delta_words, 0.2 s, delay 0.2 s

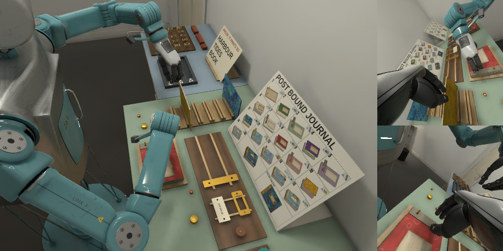R -105 696 570, -6 100 5, -18 -6 98, 23, tips 15 27 124, 21 65 125, 4 65 126. L -61 573 741, 0 100 0, -75 0 66, 6, tips 15 -36 125, 21 -57 125, 4 -57 125. Base. Camera 781, 0 74 67, 100 -1 0

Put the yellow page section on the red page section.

R right 40 up 6 away 13 tipaway 13 cw 21 tipleft 20 close 6t500506499i500496499m500498499 L right 0 open 1t500500500i500500500m500500500 B500500500
